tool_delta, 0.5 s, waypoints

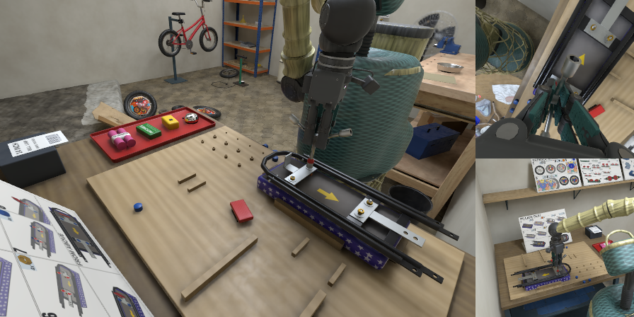R 187 260 480, 0 100 -1, -55 -1 -84, 11. Camera 415, 3 56 83, 100 -5 0

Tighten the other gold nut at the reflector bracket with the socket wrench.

R501500500500500499540
